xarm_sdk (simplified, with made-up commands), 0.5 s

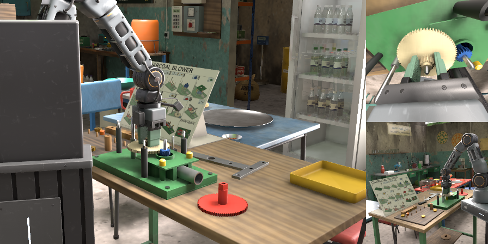R 190 -303 98, 0 0 -100, -87 -50 0, 33. Base. Camera -1087 -109 474, 95 -22 -24, -22 -97 1
arm.set_servo_cartesian([190.2, -303.4, 97.6, 179.7, 0.1, -60.1])
arm.set_gripper_position(296)
base.move(0.0, 0.0, 0.0)

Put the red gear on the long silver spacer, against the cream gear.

arm.set_servo_cartesian([189.0, -304.1, 124.7, 179.7, 0.1, -60.1])
arm.set_gripper_position(393)
base.move(0.0, -0.1, 0.0)
